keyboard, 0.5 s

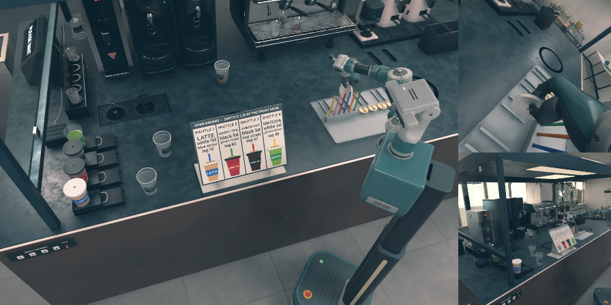R 639 1304 1561, -1 100 0, 89 1 45, 0, tips 17 43 120, 22 57 124, 6 56 121, -10 41 58, -21 41 53. Base. Camera 1438, 0 77 64, 100 0 0

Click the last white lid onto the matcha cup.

> a35 r93 s12 q13 z25 thumb -1 -22 6 index 2 16 3 middle 0 14 4 ring 0 -1 10 little 1 -2 7
